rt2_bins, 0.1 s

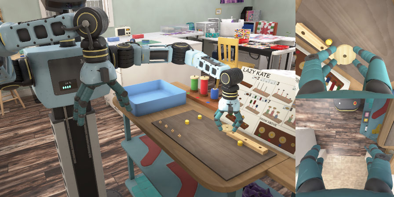R 508 -43 1155, 0 0 -100, 0 100 0, 112, tips 19 -66 131, 19 66 131, -19 66 131, -19 -66 131. L 458 513 904, 1 0 -100, -73 -68 -1, 38, tips 18 27 131, 19 -27 131, -19 -28 131, -19 28 131. Base. Camera 1049 -229 1408, -80 48 -37, 53 85 -5

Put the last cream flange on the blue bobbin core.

0 128 128 128 128 128 128 0 128 128 128 128 128 128 128 128 128 128 128 128 115 139 134 128 128 129 203 128 128 128 128 128 128 128 128 128 128 128 128 128 128 128
